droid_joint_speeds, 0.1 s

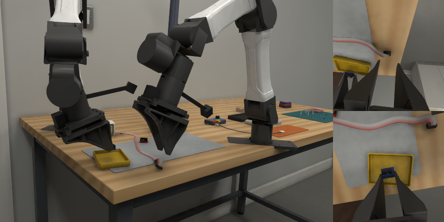R joints 22 24 98 65 74 69, 327 -98 43, -21 20 -96, 74 68 -2, 24. L joints 43 14 105 38 87 -11, 340 39 50, 25 -30 -92, 81 59 3, 34. Camera 973 111 252, -98 -11 -18, -12 99 4

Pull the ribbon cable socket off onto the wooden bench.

[0.00, 0.07, 0.15, -0.21, 0.00, 0.00, 0.82, -0.24, -0.55, 0.03, 0.45, -0.09, -0.21, 0.55]
